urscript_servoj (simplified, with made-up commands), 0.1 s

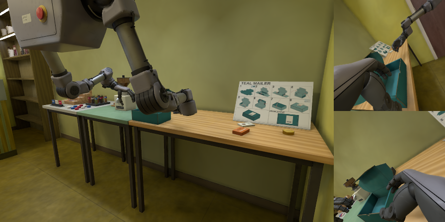R joints -1 19 92 95 -44 3, 502 -180 914, 14 97 -21, 99 -15 1, 47, tips 15 16 124, 23 78 125, 5 78 126, -14 78 122, -35 79 109. L joints 17 6 94 55 -89 -62, 522 148 919, 9 -27 -96, -31 91 -28, 70, tips 15 -4 125, 24 -89 126, 5 -89 126, -15 -90 122, -37 -88 110. Torso joints 692. Base. Camera -433 -634 1110, 87 44 -21, 44 -90 -2
right: servoj([-0.0254, 0.3330, 1.6019, 1.6657, -0.7724, 0.0437])
right: rq_move(129)
right: set_thumb([0.015, 0.016, 0.124])
right: set_index([0.023, 0.078, 0.125])
right: set_middle([0.005, 0.078, 0.126])
right: set_ring([-0.014, 0.078, 0.122])
right: set_little([-0.035, 0.079, 0.109])
left: servoj([0.3035, 0.1009, 1.6423, 0.9642, -1.5466, -1.0755])
left: rq_move(68)
left: set_thumb([0.015, -0.004, 0.125])
left: set_index([0.024, -0.089, 0.126])
left: set_middle([0.005, -0.089, 0.126])
left: set_ring([-0.015, -0.090, 0.122])
left: set_little([-0.037, -0.088, 0.110])
set_torso([0.692])
set_base([0.000, 0.000, 0.0000])

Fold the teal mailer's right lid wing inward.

right: servoj([-0.0256, 0.3328, 1.6025, 1.6636, -0.7727, 0.0451])
right: set_ring([-0.013, 0.078, 0.122])
left: servoj([0.3036, 0.0997, 1.6426, 0.9617, -1.5483, -1.0752])
left: set_thumb([0.015, -0.004, 0.124])
left: set_index([0.024, -0.090, 0.126])
left: set_middle([0.005, -0.090, 0.126])
left: set_little([-0.036, -0.089, 0.109])
set_base([0.021, -0.049, 0.0767])
